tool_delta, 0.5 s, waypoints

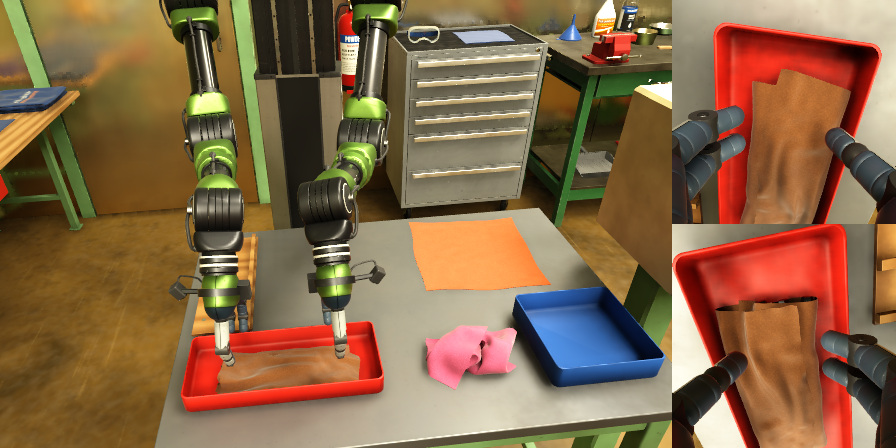R -202 627 611, 0 100 3, 0 -3 100, 56, tips 0 -37 146, 12 36 146, -12 37 147. L -23 627 626, 0 100 1, 13 1 -99, 61, tips 0 40 146, 12 -38 147, -12 -37 147. Base. Camera 1560, -2 54 84, 100 4 0

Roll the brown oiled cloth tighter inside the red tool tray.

R481495509500500500482t500509500i500491500m500491500 L482507508499500500481t500490500i500510500m500509500 B500500500
